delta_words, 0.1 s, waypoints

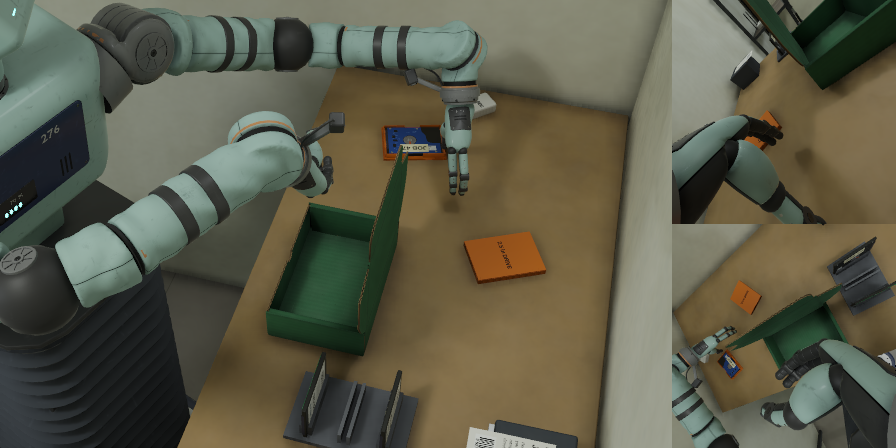R -18 884 910, 14 25 96, 22 94 -28, 30, tips 12 18 104, 17 61 105, 3 60 105. L 198 1155 1143, -1 100 -1, -10 1 100, 81, tips 13 16 100, 18 -90 103, 3 -93 103. Base. Camera 1211, 0 75 66, 100 0 0

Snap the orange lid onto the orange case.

R right 0 tipaway 0 open 1t500500500i500500500m500500500 L right 13 near 25 ccw 1 tipright 1t500499500i500499500m500500500 B500500500
